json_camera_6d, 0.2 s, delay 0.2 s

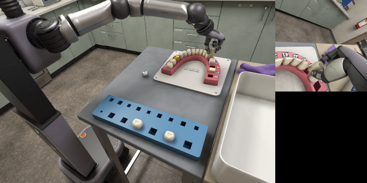R 331 -179 713, 13 73 67, 99 -13 -5, 8, tips 13 25 104, 13 54 105, 6 38 53, -9 36 47. Base. Camera 477, -13 -73 -67
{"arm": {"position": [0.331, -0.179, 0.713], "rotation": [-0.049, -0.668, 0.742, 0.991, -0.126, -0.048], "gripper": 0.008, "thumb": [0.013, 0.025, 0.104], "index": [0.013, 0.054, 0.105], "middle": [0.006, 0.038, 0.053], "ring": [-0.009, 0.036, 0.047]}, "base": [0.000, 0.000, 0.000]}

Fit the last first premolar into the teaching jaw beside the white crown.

{"arm": {"position": [0.331, -0.175, 0.716], "rotation": [-0.050, -0.668, 0.743, 0.991, -0.128, -0.048], "gripper": 0.000, "thumb": [0.014, 0.035, 0.101], "index": [0.015, 0.043, 0.102], "middle": [0.006, 0.038, 0.053], "ring": [-0.009, 0.036, 0.047]}, "base": [0.000, 0.000, 0.000]}
